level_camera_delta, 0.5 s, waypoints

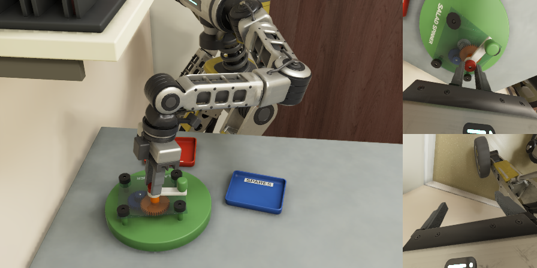R -88 1073 1535, 0 100 0, 45 0 -89, 110. L -97 587 650, -15 99 -8, 45 0 -89, 24. Base. Camera 1532, 0 58 82, 100 0 0

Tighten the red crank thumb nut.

R499500499500501501500 L466500463500501500476 B500500500
